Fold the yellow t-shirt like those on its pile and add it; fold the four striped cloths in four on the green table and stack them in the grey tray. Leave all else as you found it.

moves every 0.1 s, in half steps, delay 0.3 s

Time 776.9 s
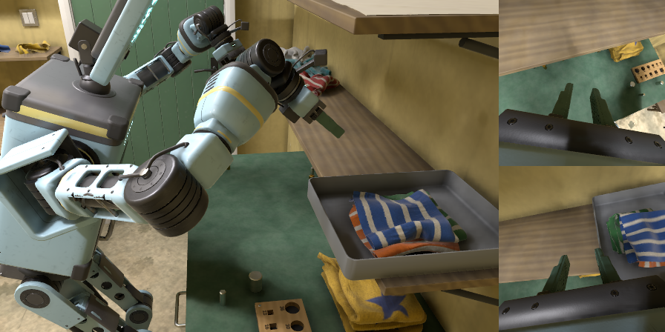C528 R546581446573567514520500402044e470579380 L501587557557579476460500408030e432586622

B501540500
B501540501
B501540501
B501539501
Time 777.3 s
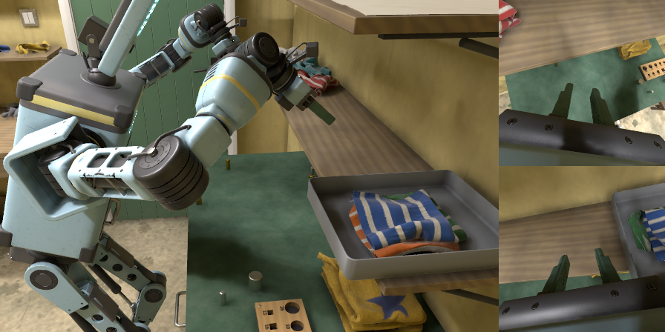C528 R545581464573567514520500402044e469579397 L499587574557579476461500408030e430586640

B501539501
B501539501
B501538500
B501537500
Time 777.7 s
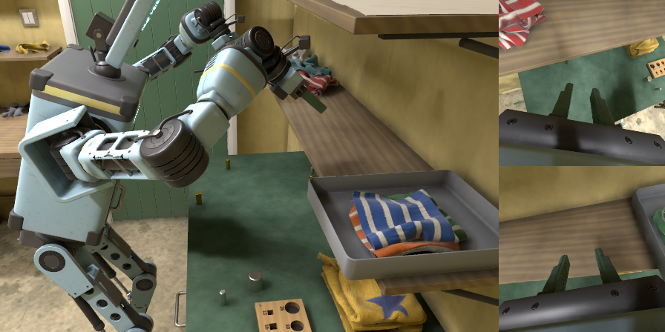C528 R543581482573567515520500402044e467579415 L497587592557579476461500408030e428586657

B501537501
B501536501
B501535501
B501533501
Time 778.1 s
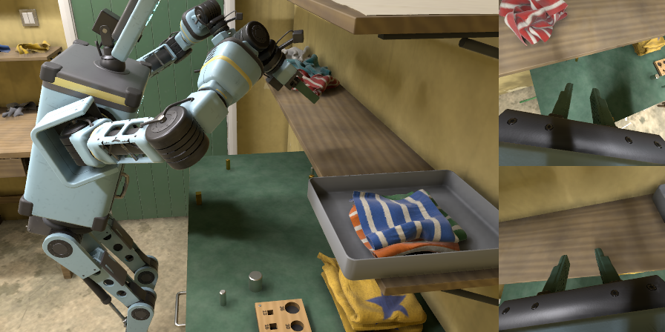C528 R541581499573567515520500402044e466579432 L495587609557579476461500408030e426586674

B500532500
B500530500
B501529500
B501527501
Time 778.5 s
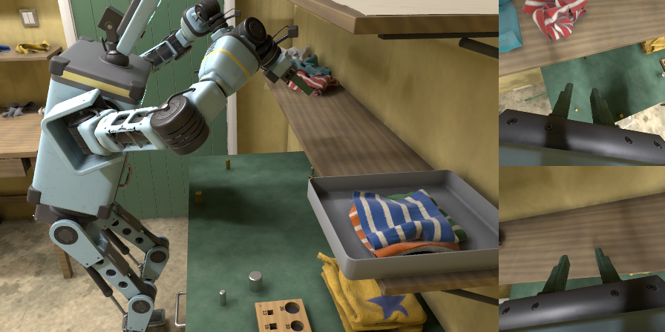C528 R540581515573567515520500402044e465579447 L494587625557579476461500408030e424586690

B501526501
B501524501
B500522500
B500519500
